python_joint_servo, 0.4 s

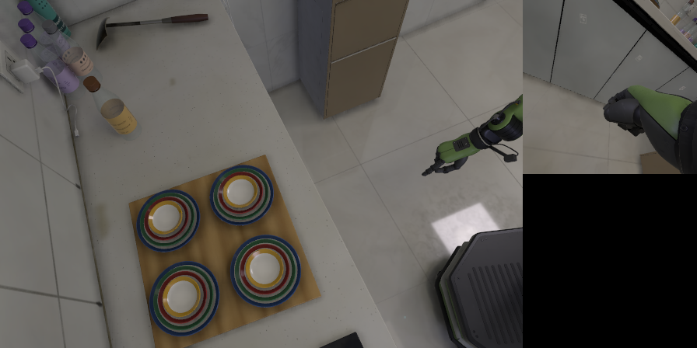R joints -53 70 112 -22 70, 285 -399 163, 0 0 -100, 100 0 0, 0, tips 33 79 95, 29 109 123, 5 39 69, -10 37 61. Torso joints 512. Base. Camera 784 54 1254, 6 -42 -90, -99 9 -11
arm.servo_j([-0.925, 1.216, 1.957, -0.386, 1.216])
arm.gripper.move(0.000)
arm.move_thumb(0.033, 0.079, 0.095)
arm.move_index(0.029, 0.109, 0.123)
arm.move_middle(0.005, 0.039, 0.069)
arm.move_ring(-0.010, 0.037, 0.061)
torso.move(0.512)
base.move(0.000, 0.000, 0.000)

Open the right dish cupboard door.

arm.move_thumb(0.032, 0.078, 0.095)
arm.move_index(0.029, 0.110, 0.122)
arm.move_middle(0.005, 0.040, 0.064)
arm.move_ring(-0.010, 0.038, 0.058)
base.move(0.016, 0.000, -0.039)
